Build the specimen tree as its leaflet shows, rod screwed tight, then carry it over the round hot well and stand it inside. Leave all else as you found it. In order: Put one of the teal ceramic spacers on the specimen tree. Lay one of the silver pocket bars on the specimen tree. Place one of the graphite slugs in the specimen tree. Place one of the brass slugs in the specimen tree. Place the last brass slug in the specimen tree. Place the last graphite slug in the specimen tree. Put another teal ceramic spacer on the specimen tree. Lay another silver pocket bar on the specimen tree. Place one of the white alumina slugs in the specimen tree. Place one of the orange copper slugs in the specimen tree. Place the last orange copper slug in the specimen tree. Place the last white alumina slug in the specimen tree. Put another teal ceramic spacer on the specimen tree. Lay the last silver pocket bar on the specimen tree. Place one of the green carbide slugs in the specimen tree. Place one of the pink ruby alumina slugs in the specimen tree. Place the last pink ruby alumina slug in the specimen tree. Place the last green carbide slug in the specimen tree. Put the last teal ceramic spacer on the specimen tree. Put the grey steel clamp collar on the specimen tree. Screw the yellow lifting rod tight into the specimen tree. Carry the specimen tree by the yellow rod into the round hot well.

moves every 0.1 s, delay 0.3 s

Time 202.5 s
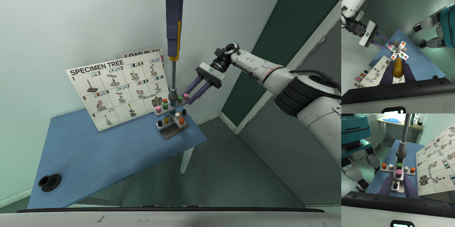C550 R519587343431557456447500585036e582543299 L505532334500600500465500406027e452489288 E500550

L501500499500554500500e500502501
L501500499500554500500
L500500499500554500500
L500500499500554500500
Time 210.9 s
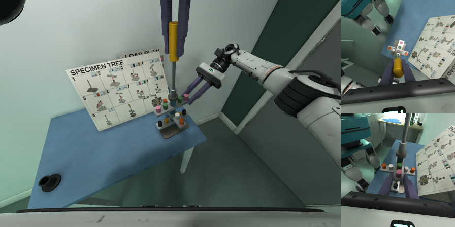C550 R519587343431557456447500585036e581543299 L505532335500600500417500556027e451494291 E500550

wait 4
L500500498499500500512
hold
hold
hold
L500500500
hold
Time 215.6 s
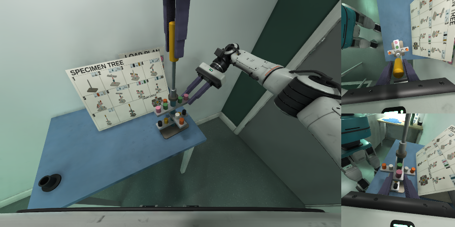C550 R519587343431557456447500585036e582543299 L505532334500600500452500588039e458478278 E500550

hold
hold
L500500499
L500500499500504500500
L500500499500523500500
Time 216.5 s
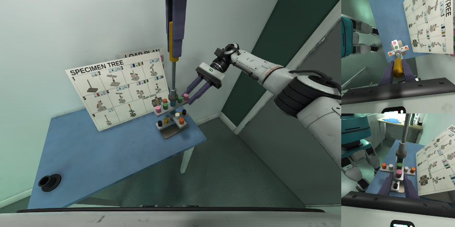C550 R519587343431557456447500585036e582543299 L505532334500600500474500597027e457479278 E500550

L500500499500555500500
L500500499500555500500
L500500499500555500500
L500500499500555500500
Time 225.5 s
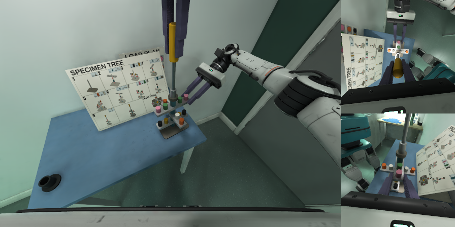C550 R519587343431557456447500585036e582543299 L505533334499600500563500422027e452486286 E500550

L501500499500552499500
L501500499500552499500
L501500499500552499500
L501500499499553499500
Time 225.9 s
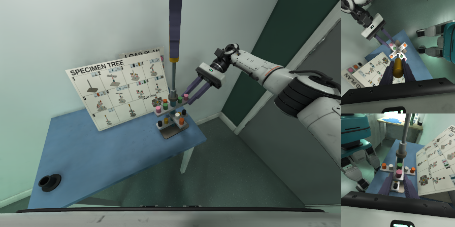C550 R519587343431557456447500585036e582543299 L505533334499600500489500401027e451488287 E500550

L500500499499553499500
L500500499499552499500e499502501
L500500499499552500500
L500500499500553500500
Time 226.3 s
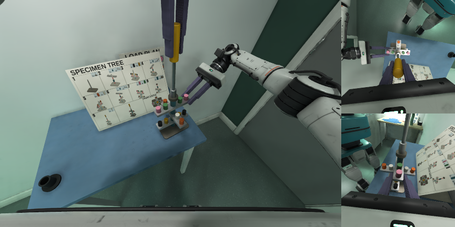C550 R519587343431557456447500585036e582543299 L505533334500600500422500438027e451491289 E500550

L500500499500553500500
L500500500500551500500
L500500500500539500500
L500500500500525499500
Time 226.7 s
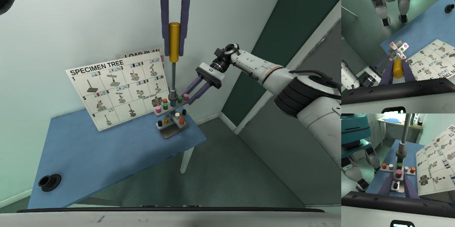C550 R519587343431557456447500585036e582543299 L505533334500600500401500511027e451492290 E500550

L501500500500513499500
L501500500500505499500
hold
hold
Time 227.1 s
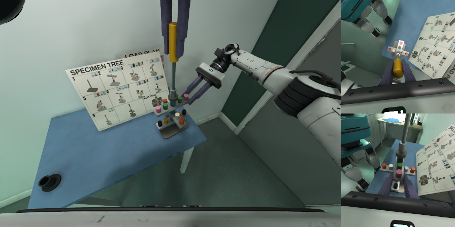C550 R519587343431557457447500585036e582543299 L505533334500600500418500557028e451494291 E500550

L501500500500501500512
hold
hold
L500500500
L499500500500489500500
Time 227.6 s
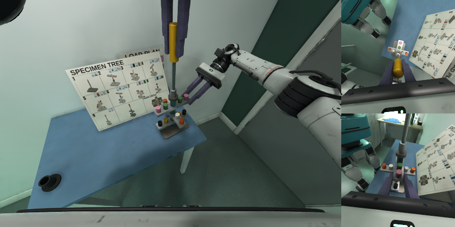C550 R519587343431557457447500585036e582543299 L505533334500600500419500559027e451494291 E500550

L499500500500469500500
L500500500500456500500
L500500500500453500500
L500500500500452500500
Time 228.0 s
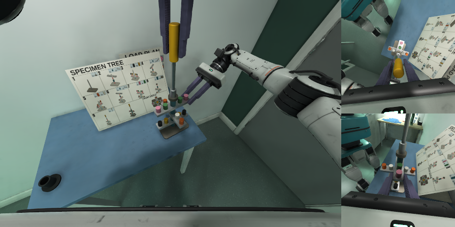C550 R519587343431557456447500585036e582543299 L505533334500600500412500547039e451494291 E500550

L499500500500452500500e499493496
L499500500500453500500
L500499500500453500500
L500500500500452500500
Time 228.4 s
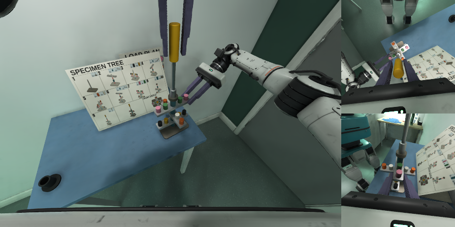C550 R519587343431557456447500585036e582543299 L505533334500600500403500476039e451492290 E500550

L500500500500452500500
L500500500500452500500
L500500500500452500500
L500500500500464500500
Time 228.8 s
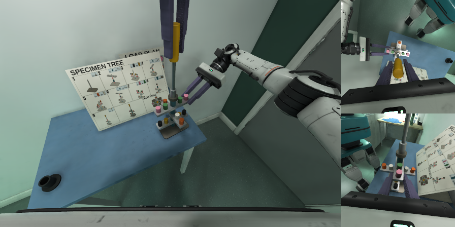C550 R519587343431557456447500585036e582543299 L505533334500600500444500417039e451490289 E500550

L500500499500483500500
hold
hold
hold
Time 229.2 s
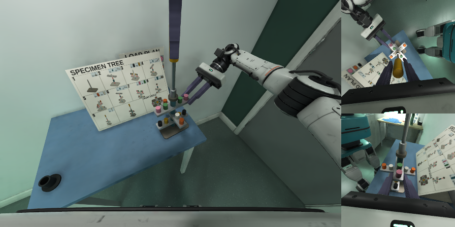C550 R519587343431557456447500585036e582543299 L505533334500600499501499400039e451489288 E500550

L500500500500501500476
hold
hold
hold
hold
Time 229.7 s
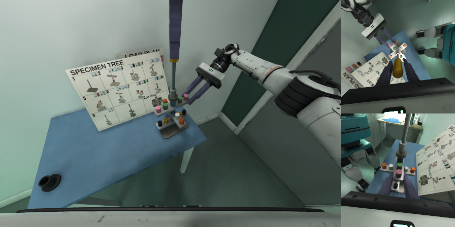C550 R519587343431557456447500585036e582543299 L505533334500600500501500400039e451489288 E500550

L500500499500500500500
hold
hold
L500499499500512500500
L500500499500534500500
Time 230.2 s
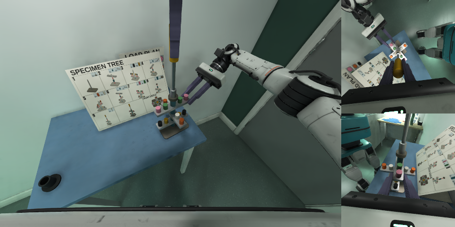C550 R519587343431557456447500585036e582543299 L505533334500600500501500400027e451489288 E500550

L500500499500550499500e498501502
L500500499500555500500
L500500499500555500500
L501500499500556500500
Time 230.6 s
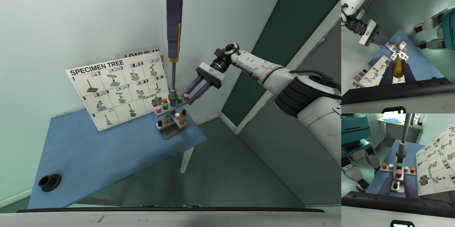C550 R519587343431557456447500585036e582543299 L505533334500600500469500405027e451489288 E500550

L500500499500556500500
L500500500500555500500
L500500500500555500500
L500500500501555500500
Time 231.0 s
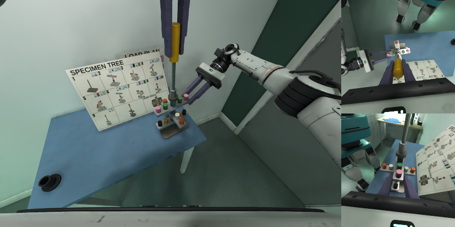C550 R519587343431557456447500585036e582543299 L505533334500600500409500459027e451491289 E500550

L500500500501547499500
L500500500500533500500
L501500500499519500500
hold
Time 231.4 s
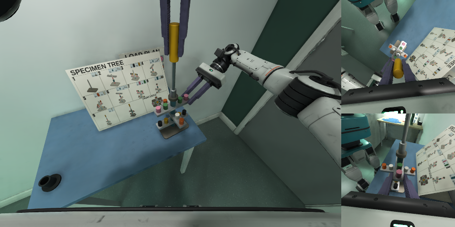C550 R519587343431557457447500585036e582543299 L505533334500600500407500538027e450493291 E500550

L501500500500503500500
hold
hold
R500499500500500500518 L501500500500501500521
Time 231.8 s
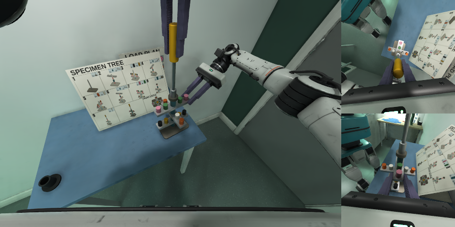C550 R519587343431557457447500585036e582543299 L505533334500600500418500558027e451494291 E500550

hold
hold
hold
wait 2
R503498502 L496500496
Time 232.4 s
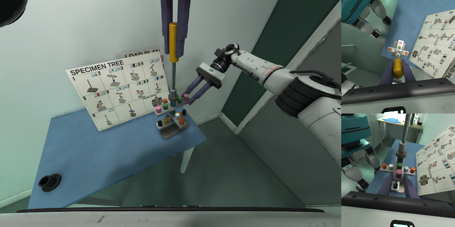C550 R519587343430557457447500585046e582543299 L505533334500600500419500558027e451494291 E500550

R509493506 L490500488
R511488506500501500500 L485500481500498499500e469495499
R508485503500502500500 L481502478500494499500e465493496
R504483499500505501500 L481504480500490500500e468490492
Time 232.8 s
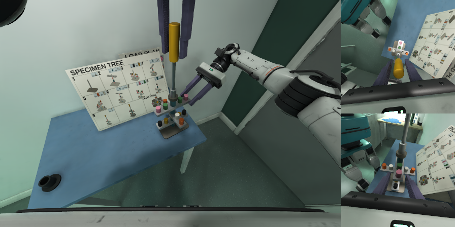C550 R519586343431557457447500585054e581542299 L505533333500600500419500559048e450494291 E500550

R498479496499510502500 L484506485499485500500e475491492
R495477492499513503500 L486506488499482500500
R492474490499515503500 L485508489499481500500
R487467488498518505500 L483510488499477500500
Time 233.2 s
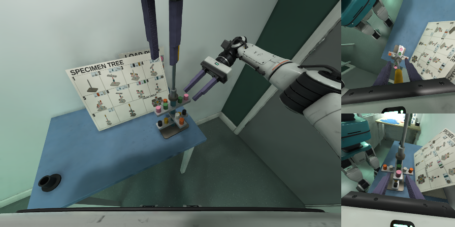C550 R523580345429557460451500587054e586540298 L497534325500600501414500552048e435491289 E500550

R484461487498521506500 L480512486499474500500
R482459487499524507500 L478515484500472500500
R480459489499526508500e536488468 L476518483500470500500e470499487
R480462491500525509500e528486472 L475519482499470500500e470499485
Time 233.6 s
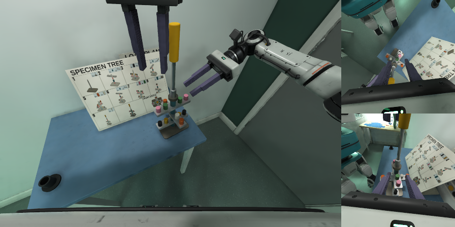C550 R519568341418553477472499596054e606539289 L490538319500600500403500523048e425490287 E500550

R481466494501522510500e520489479 L474520481499470500500
R484474496501513511500e510495489 L474521481499470500500
R486483498501504510500e502504498 L474522482499470500500e485502491
R482495502501500506500e494506508 L475522484499470500500e473509486
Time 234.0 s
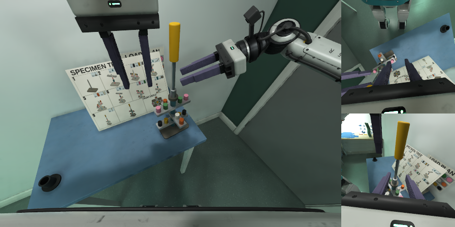C550 R510550336410544509510499600054e622534276 L480545312500600500402500478048e412490282 E500550

R477505504e488503514 L475521484500470500500e473512485
R479506505 L475520485500470500500e476511485
R486504503 L478519487500470500500e480507485
R493503502 L481520490499473500500e483507486
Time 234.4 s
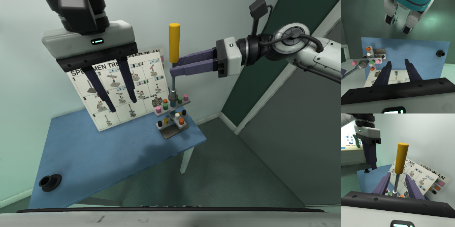C550 R503543335407532520522500598054e623534274 L468555304500600500423500436048e399492275 E500550

R497502501 L483519492499477500500
L489516495500485500500
L495512498500494501500
L498507499500498501500
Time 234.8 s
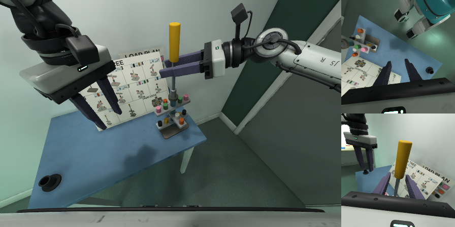C550 R496545336407531520521500598054e619534278 L458564298500600500458500409048e389496268 E500550

L499503500500499500500
hold
hold
R500500500
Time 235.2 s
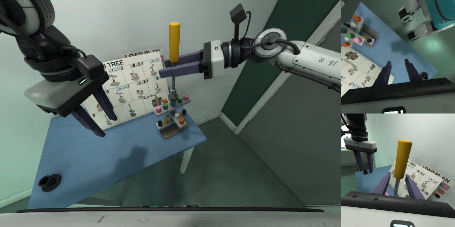C550 R496545336407531520521500598054e619533278 L455570297500600500472500404048e386499266 E500550

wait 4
L500500501
hold
hold
hold
R500500500500500501460
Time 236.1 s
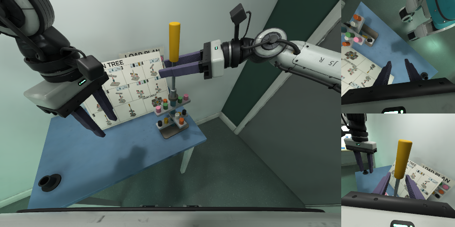C550 R496545336407531520521500598054e619533279 L455570297500600500472500404048e386499266 E500550

R500500500500500501460
R500500500500500500460
hold
R500500500500500500460
R500500500500500500469
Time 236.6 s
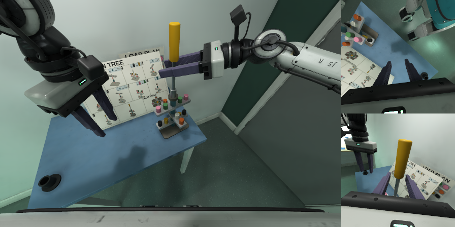C550 R496545336407531520521500598054e619534278 L455570297500600500472500404048e386499266 E500550

hold
hold
hold
hold
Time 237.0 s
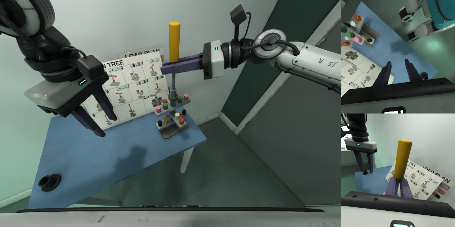C550 R496545336407531520521500598014e619534278 L455570297500600500472500404048e386499266 E500550

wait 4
R500497501
R500492501
R500486501
R500478501
R502472499
R505472495
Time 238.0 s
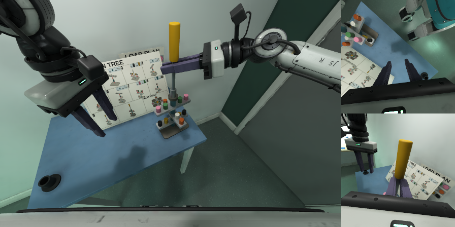C550 R496545336407531520521500598011e619533278 L455570297500600500472500404048e386499266 E500550

R510477491
R516482488501501501500
R524478485501502501500
R530479481501503501500
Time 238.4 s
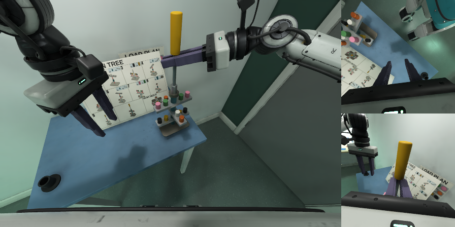C550 R497539335407531520521500598011e619531278 L455570297500600500472500404048e386499266 E500550

R534481478501503501500
R536486476501503501500
R537486477501504501500
R537487477501504501500
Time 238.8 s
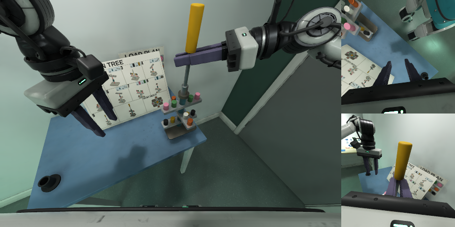C550 R508535328408530523524500597011e627530268 L455570297500600500472500404048e386499266 E500550

R537487477502504501500
R536488477501504501500
R536488477501504501500
R537488477501504501500
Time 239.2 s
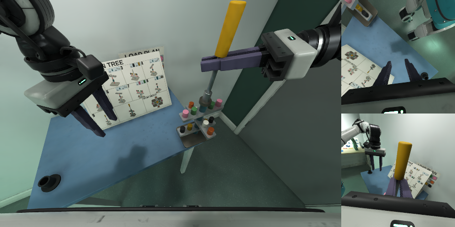C550 R524533318409530529530501595011e636531249 L455570297500600500472500404048e386499266 E500550

R537488477501504501500
R537488477501503501500
R537489476501503501500e495503454
R537489476501504501500e492507455
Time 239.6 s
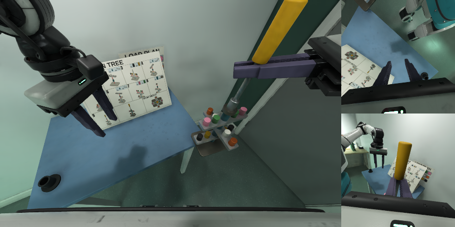C550 R540531308410528535536501593011e640531226 L455570297500600500472500404048e386499266 E500550

R536490476501504501500
R536490476500504500500
R535489476500504501500
R535490477501505501500
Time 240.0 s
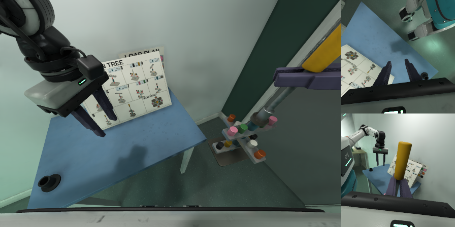C550 R557529298412527540541500591011e638532204 L455570297500600500472500404048e386499266 E500550

R532491479501504501500
R529491483500503501500
R524492487500502500500
R519492491
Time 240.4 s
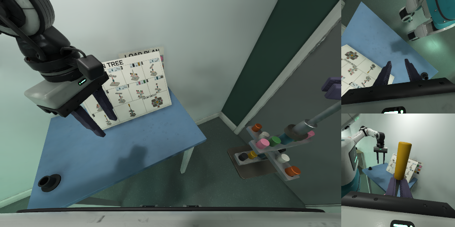C550 R572528288415526546548500588011e631535187 L455570297500600500472500404048e386499266 E500550

R514492495 L499500499
R509492498
R504492499
R501493499
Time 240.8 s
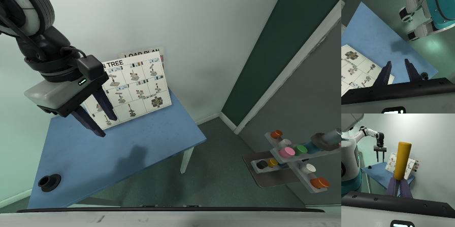C550 R582527283417527548550500587011e627536181 L455570297500600500472500404048e386499266 E500550

hold
hold
hold
hold
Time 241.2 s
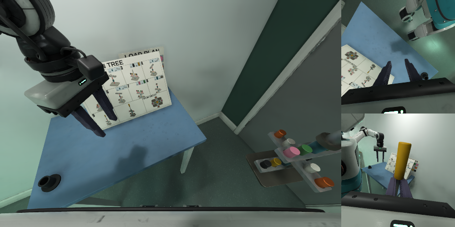C550 R584527283416526548550500587011e627536181 L455570297500600500472500404048e386499266 E500550

R499493498
R498492497
R497491497
hold
hold
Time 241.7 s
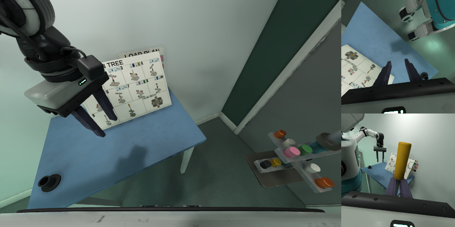C550 R584527283416526548550500587011e627536181 L455570297500600500472500404048e386499266 E500550

hold
R499493498500500499500
hold
R499489498e501498502 L499496499e500495500
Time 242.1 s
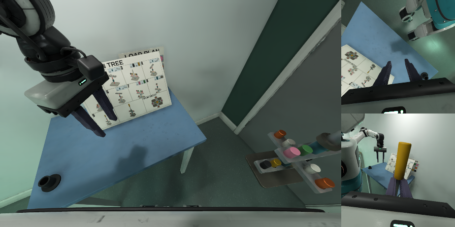C550 R584527283416526548550500587011e627536181 L455570297500600500472500404048e386499266 E500550

R499481498e501490502 L499488499e500487500
R499474498e500481501 L499481499e500481500
R499472498e500478500 L498479499e500479500
R499474498e500479500 L499481499e500480500
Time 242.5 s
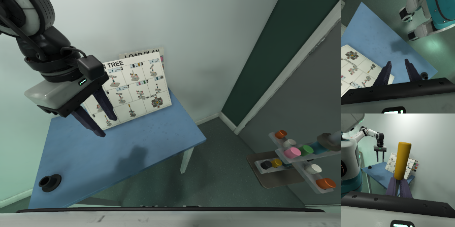C550 R584527283417527548550500587011e627538181 L455570297500600500472500404048e386499266 E500550

R499481498e500485500 L499487499e500486500
R498489498
hold
hold
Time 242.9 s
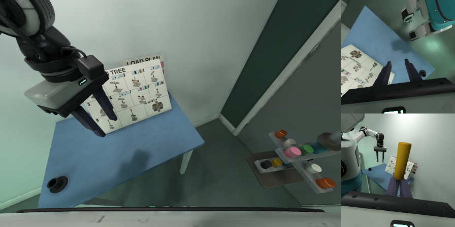C550 R584527283417526548550500587011e627538181 L455570297500600500472500404048e386499266 E500550

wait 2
E496498
E477489
R499493498 E446475
E413459
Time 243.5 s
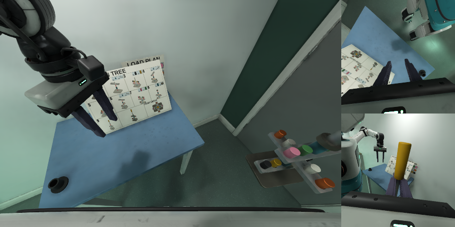C550 R584527283416526548550500587011e627537181 L455570297500600500472500404048e386499266 E500550

E390448
E381445
E391449
E417461
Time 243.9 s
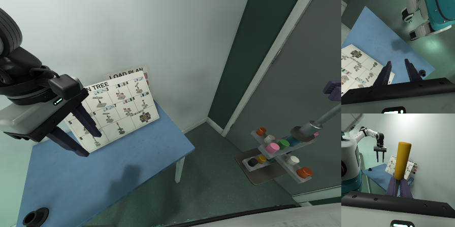C545 R572529296409526531532500595011e634539205 L443572285500600500491500400048e381500242 E489545

E452477
hold
hold
hold
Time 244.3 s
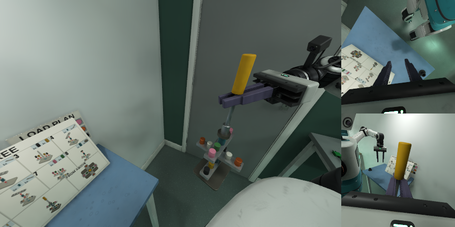C532 R533534318405526486485500599011e630544266 L424577248500600500539500408048e389506181 E461532

hold
hold
hold
hold
B500500502
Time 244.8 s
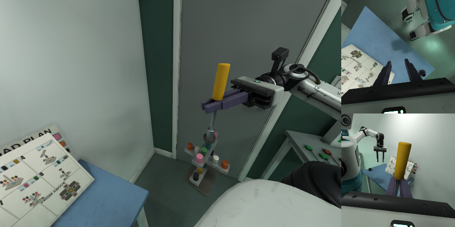C530 R526535320406526478478500597011e627545275 L422578242500600500545500411048e392507172 E457530

B499500506
B499500510
B498500513
B498500517
B497500520
R500493498 L499500498 B497500524
